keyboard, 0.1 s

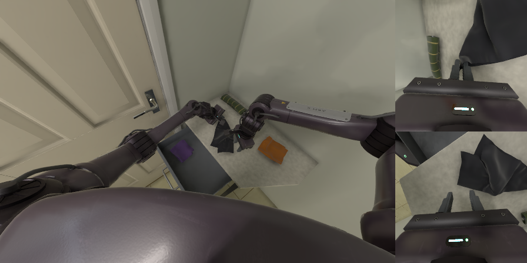R 205 615 305, -3 100 1, -22 -1 98, 40. L 151 653 519, 56 74 37, -60 67 -44, 7. Base. Head 9 57. Camera 1485, 0 84 54, 100 0 0

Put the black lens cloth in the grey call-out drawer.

R> a4 f1 w3 e4 L> x3
